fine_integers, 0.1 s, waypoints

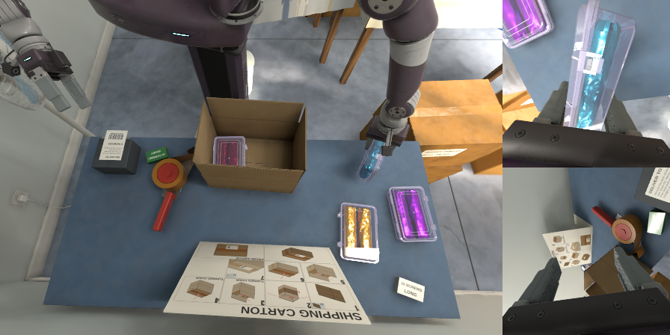R 379 -143 324, 53 60 -59, -54 -30 -79, 81. L 158 680 112, 4 22 -98, -20 -95 -22, 51. Base. Camera 585 396 825, -32 -12 -94, -29 96 -2
37918,-14343,32405,-19819,9999,-2872,8056,15826,67989,11232,-29043,3005,-278,5105,0,0,0

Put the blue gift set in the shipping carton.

37869,-14371,32424,-19812,10003,-2864,8056,15862,68027,11752,-29081,2999,-283,4418,-18,-40,6
